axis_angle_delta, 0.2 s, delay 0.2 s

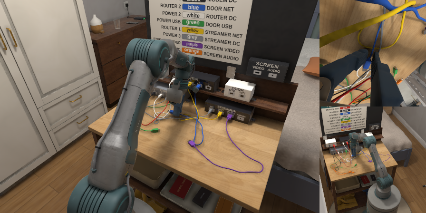R 620 25 32, -27 5 -96, -96 -8 27, 14. Base. Camera -169 -275 645, 74 37 -56, 41 -91 -5

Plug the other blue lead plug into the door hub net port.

position: -5.1 -3.3 0.3; rotation: 0.02 -0.05 1.00 21.5; gripper: 0.8
base: 0.0 0.0 0.0
